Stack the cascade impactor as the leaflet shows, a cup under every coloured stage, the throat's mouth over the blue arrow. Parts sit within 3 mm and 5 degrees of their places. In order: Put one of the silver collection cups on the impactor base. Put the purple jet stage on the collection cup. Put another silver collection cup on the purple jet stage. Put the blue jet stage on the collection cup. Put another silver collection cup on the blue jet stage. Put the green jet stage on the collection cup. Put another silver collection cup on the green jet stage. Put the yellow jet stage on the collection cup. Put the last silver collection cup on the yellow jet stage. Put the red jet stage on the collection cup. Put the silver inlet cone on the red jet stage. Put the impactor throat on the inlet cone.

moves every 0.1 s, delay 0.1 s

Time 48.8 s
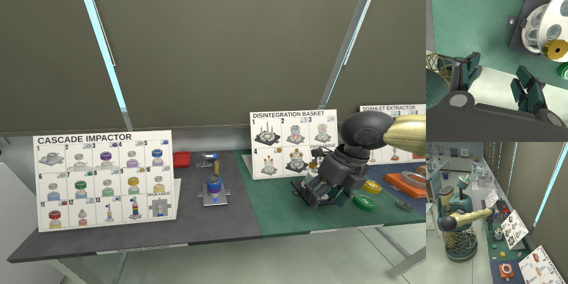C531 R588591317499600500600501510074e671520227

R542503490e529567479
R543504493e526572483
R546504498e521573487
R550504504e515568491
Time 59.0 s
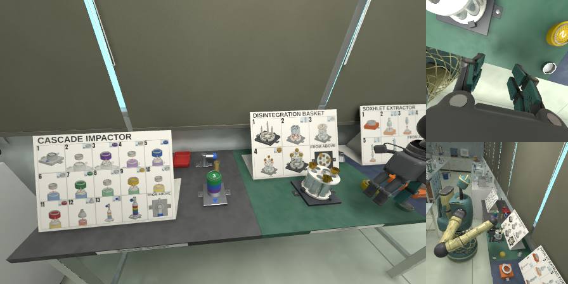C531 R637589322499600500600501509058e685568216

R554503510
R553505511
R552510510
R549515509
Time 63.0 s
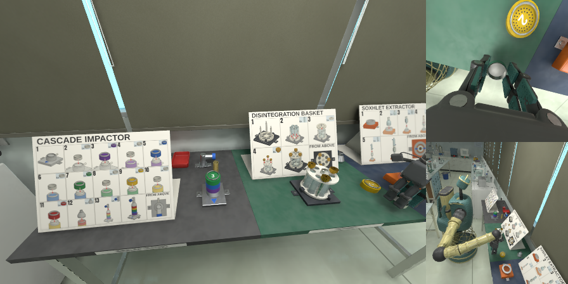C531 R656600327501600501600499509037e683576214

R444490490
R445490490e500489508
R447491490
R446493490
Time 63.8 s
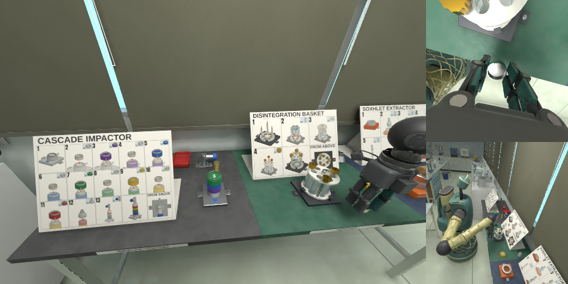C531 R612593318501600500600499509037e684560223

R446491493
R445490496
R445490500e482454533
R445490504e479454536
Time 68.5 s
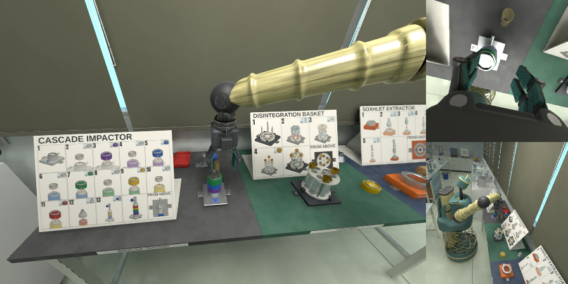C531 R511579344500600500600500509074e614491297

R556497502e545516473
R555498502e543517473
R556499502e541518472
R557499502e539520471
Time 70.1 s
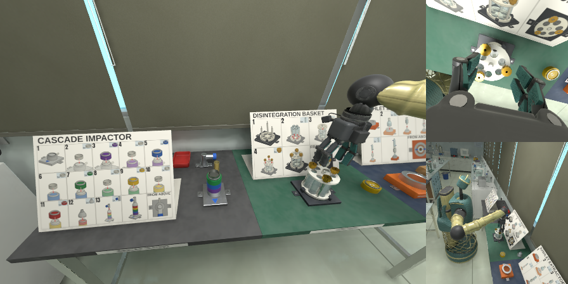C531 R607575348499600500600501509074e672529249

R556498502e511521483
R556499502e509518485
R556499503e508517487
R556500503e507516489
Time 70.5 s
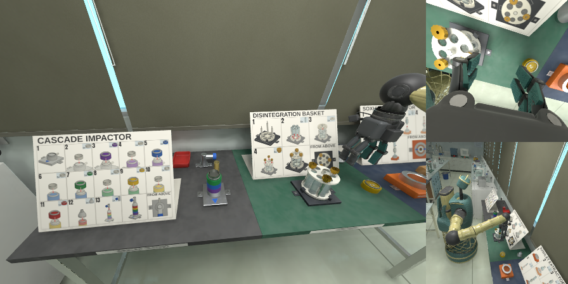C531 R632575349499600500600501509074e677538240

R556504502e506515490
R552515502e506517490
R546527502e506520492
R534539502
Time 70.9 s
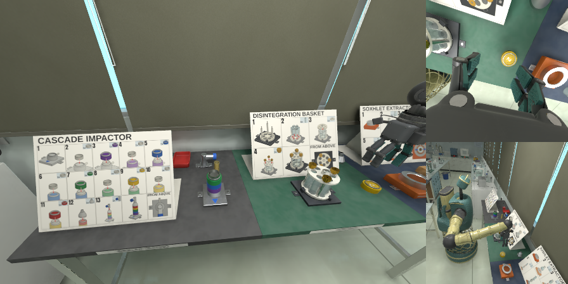C531 R655579351499600500600501509074e680545236

R521547501
R509544501
R502535500
R499519500
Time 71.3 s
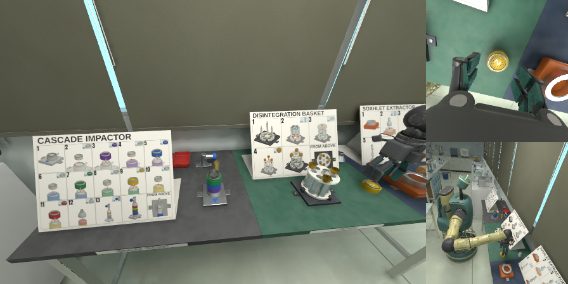C531 R663597351499600500600501509074e682553233

hold
hold
hold
hold
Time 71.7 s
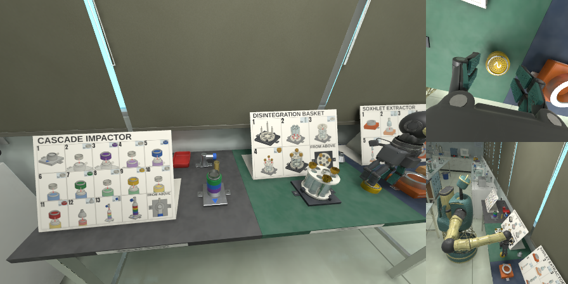C531 R663601351500600500600500509074e683555232

R500500500
hold
R500499500
hold
hold
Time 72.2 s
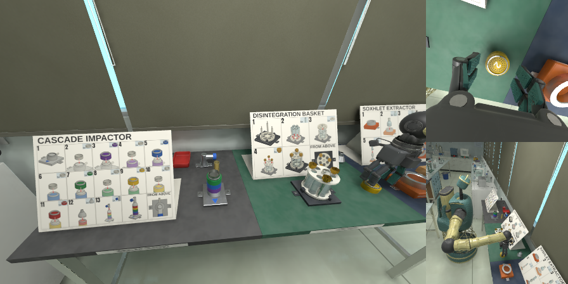C531 R663601351500600500600500509074e683555232

hold
R499511502
R499522503
R499524502
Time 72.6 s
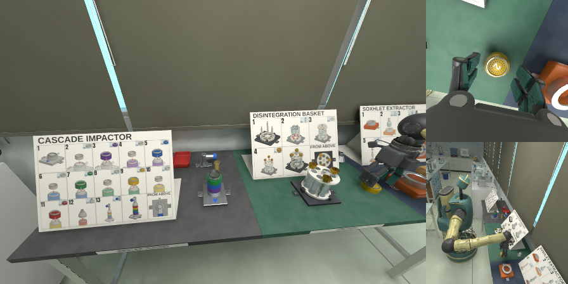C531 R663604352500600500600500509074e683555233

R499517500
R499509499
R499502500
hold
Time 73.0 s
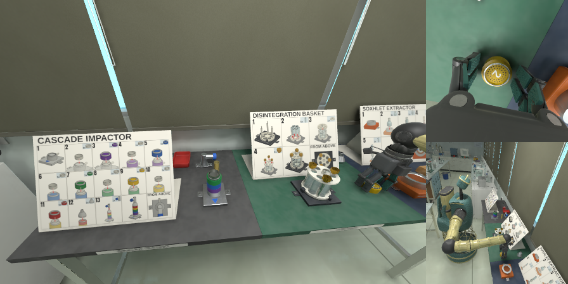C531 R663611352500600500600500509074e683557233

R499499500500500500474
hold
hold
hold
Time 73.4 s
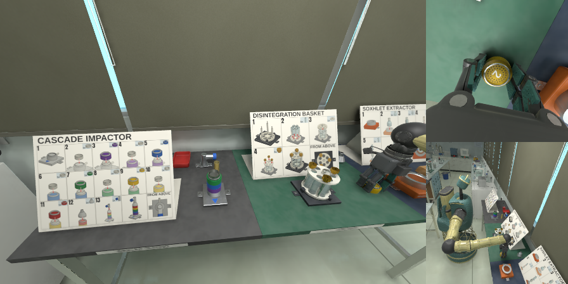C531 R663610352500600500600500509054e683557233

hold
R500499500500500499492
hold
R499499500
hold
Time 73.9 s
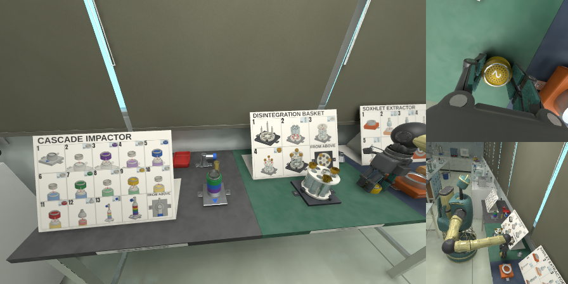C531 R663610352500600500600500509053e683557233

hold
hold
hold
R499498500
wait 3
R495487496500501500500
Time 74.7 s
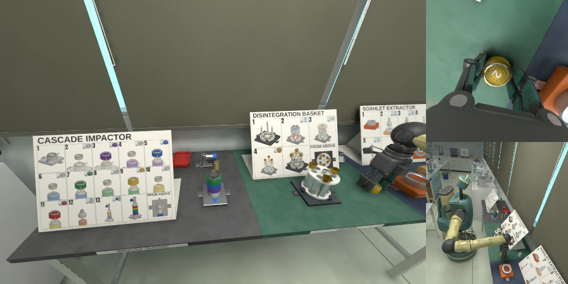C531 R663610352500600500600500509053e683556233

R489474491500503500500
R477469482500506500500
R467471474499509500500e502507487
R462474469499509501500
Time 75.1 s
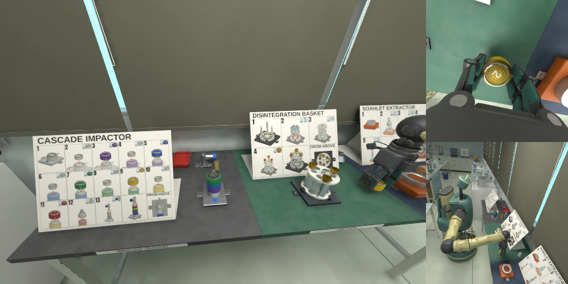C531 R658602348500600501600500504053e683556230

R461476467499509501500
R461477467499510501500
R459477469499510501500
R457477472499509501500
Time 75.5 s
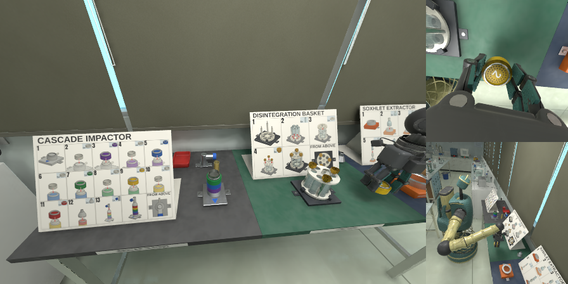C531 R642591334501600501600500490053e684560224

R455477474499509501500
R453477479499510501500
R451477485499510501500
R449478493499509501500
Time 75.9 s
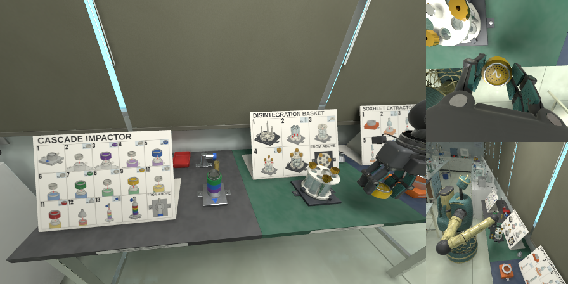C531 R623582323501600501597500476053e683556223

R449479498499509501500e490461521
R456482500500508501500e489465519
R466486501500506501500e490472515
R481492500e494485509
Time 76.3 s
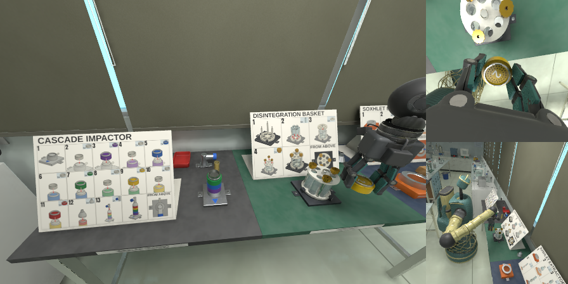C531 R603573320501600500593499463053e679541230

hold
hold
hold
hold
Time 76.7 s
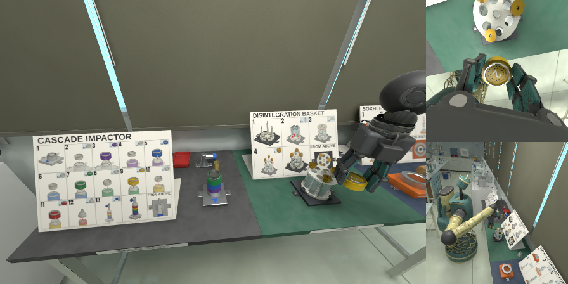C531 R599571321500600500592500461053e678537233

hold
R499500500 B500500503
B500500513
B500500527
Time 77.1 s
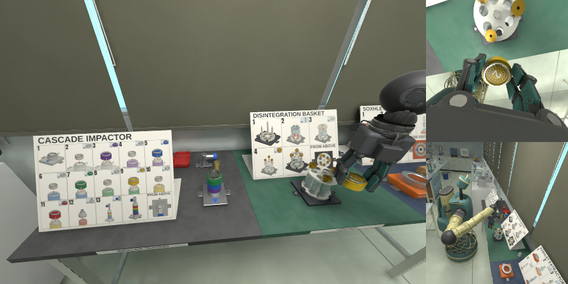C531 R599571321500600500592500461053e678537233

R498500502 B500500541
B500500552
B500500562
R499499500 B500500569
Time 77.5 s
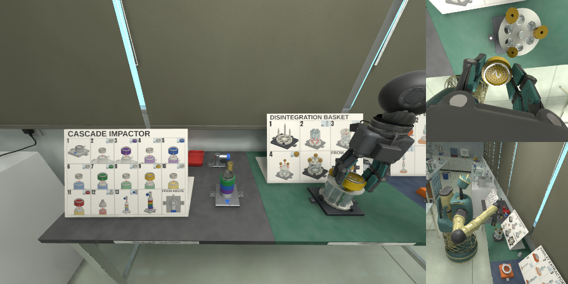C531 R598571321500600500592500461053e678537233

B500500574
B500500575
B500500573
R499499500 B500500568
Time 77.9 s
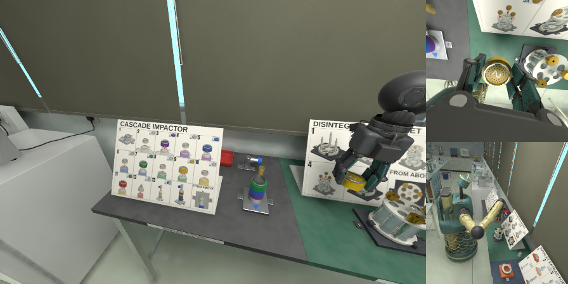C531 R598571321500600500592500461053e678537233

B500500561
B500500551
B500500538
R500500499 B500500524
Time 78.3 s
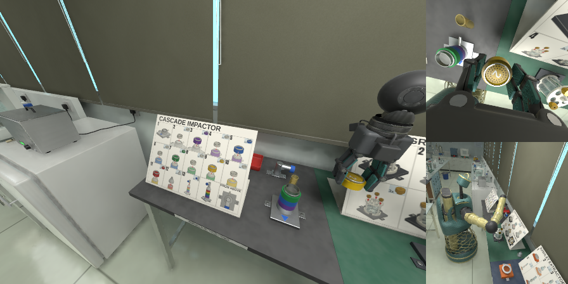C531 R598571321500600500592500461053e678536233

B500500511
R501499498
hold
hold
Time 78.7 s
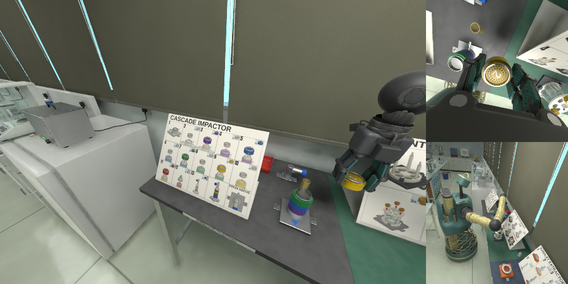C531 R598571321500600500592500461053e678537233

hold
R487499501500501500500
R473499501
R460499502500502500500
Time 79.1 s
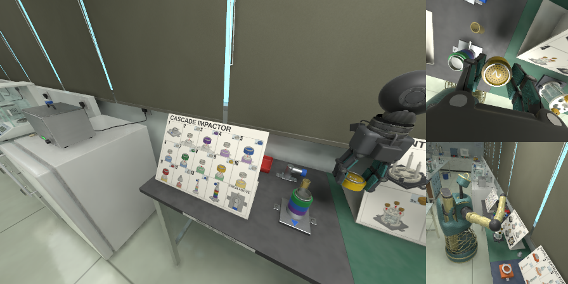C531 R597571321500600500592500460053e677535234

R453500503500503500500e482467525
R451503503500503500500e480467528
R454508503500503501500e480471527
R469515502e488484519
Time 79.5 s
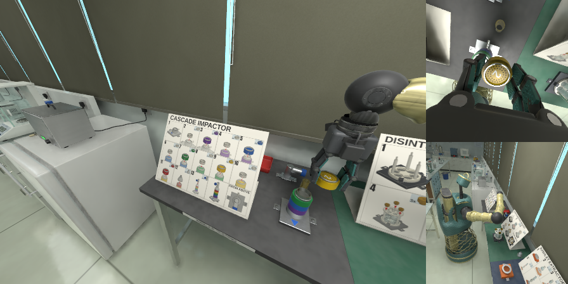C531 R578572322501600500590499457053e669521244

R485519501e496497511
R496514500e501503504
R499505500e501503501
R499500500
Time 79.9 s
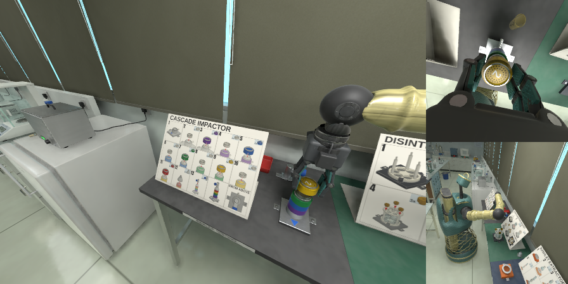C531 R570579322500600500590500456053e666517250

hold
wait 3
R500500500
hold
hold
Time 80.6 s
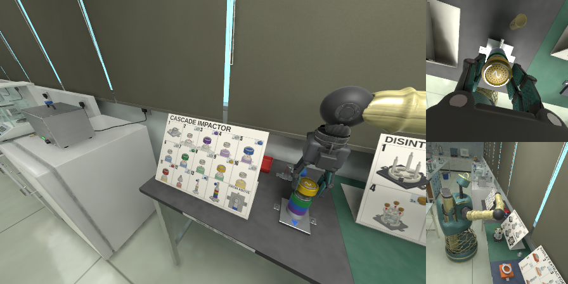C531 R570579322500600500590500456053e666518250

hold
R500506501
R500512501
R500514501
R500512500
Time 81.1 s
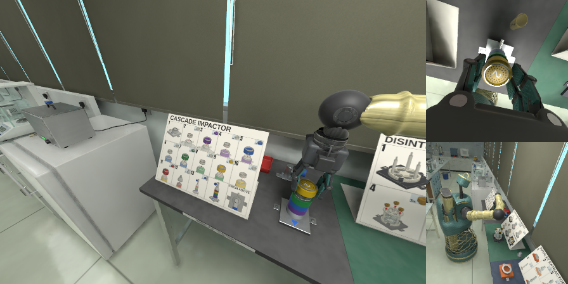C531 R570582322500600500590500456053e666518250

R499508499
R499506500
R500505500
R500504500500501500521
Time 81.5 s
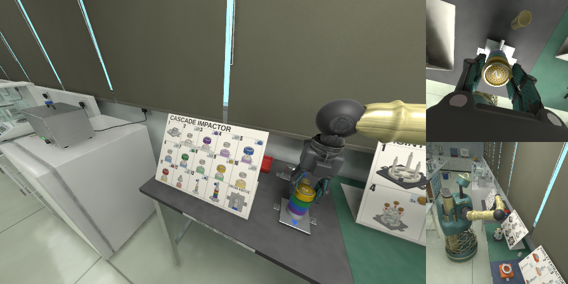C531 R570586322500600500590500456053e667519251

R499502500
R499501500
hold
hold
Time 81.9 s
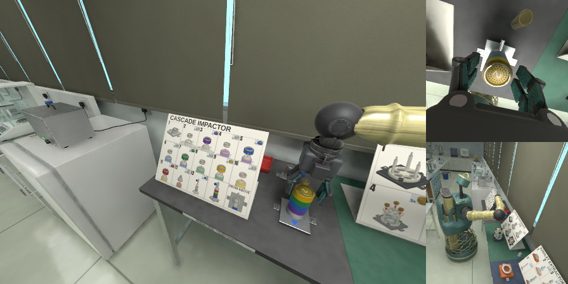C531 R570587322500600500589500455074e667519251

hold
hold
R499484501e499498498
R499469505500500500484e496492498
R497464519e490484506
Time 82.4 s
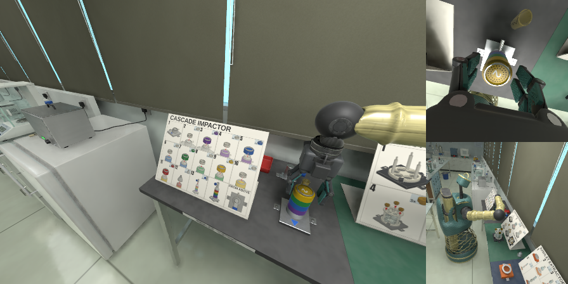C531 R570585323500600500589500455074e667519251

R495469534e483479518
R493482547e479481529
R493495553e478485536
R492505555e478489539
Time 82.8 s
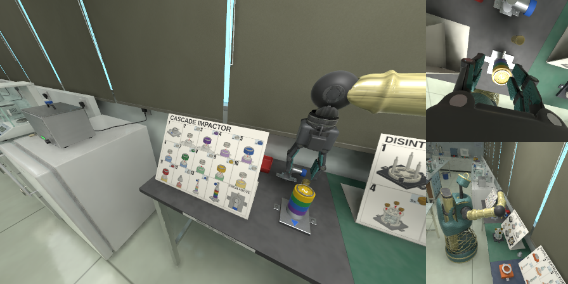C531 R568572336500600499589500455058e660512258

R491509554e477492540
R486511553e475495541
R482512552e472496542
R476512550e469496543
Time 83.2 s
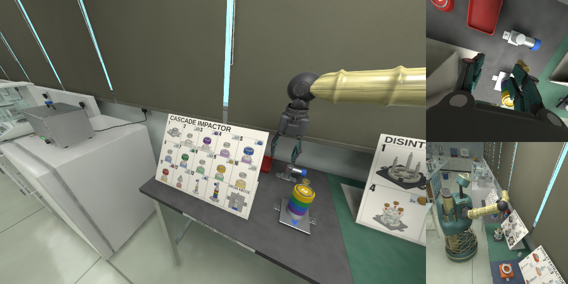C531 R564575359500600499589500455058e650508275

R470512546e467496542
R464512542e464497542
R460512538e462499540
R457512535e461500538
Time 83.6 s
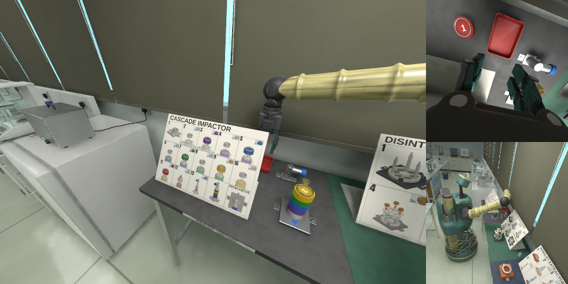C531 R552580379500600499589500455058e635506294

R454511532502500500500e460501536
R453511532504500499500e458500533
R454512532506500497500e456499530
R454512532508500496500e455499527
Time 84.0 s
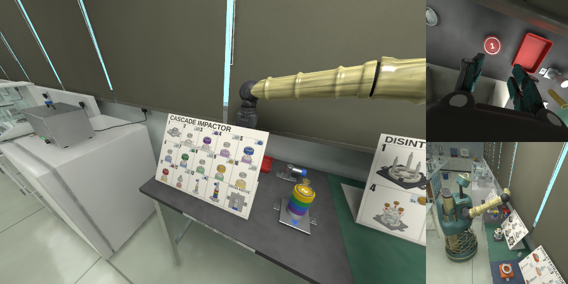C531 R533584393501600501589500455058e617506310

R455511532509500496500e454499525
R454511532509500497500e452500523
R455512532508500497500e451503522
R456514532509499496500e450506521
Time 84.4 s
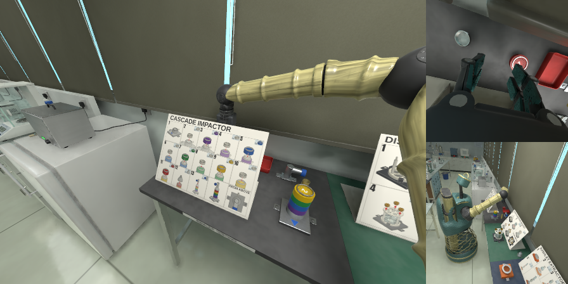C531 R513589407506599511589499455058e597506321

R459516531509500496500e452508520
R469520525507500497500
R482522518505500498500
R493515509
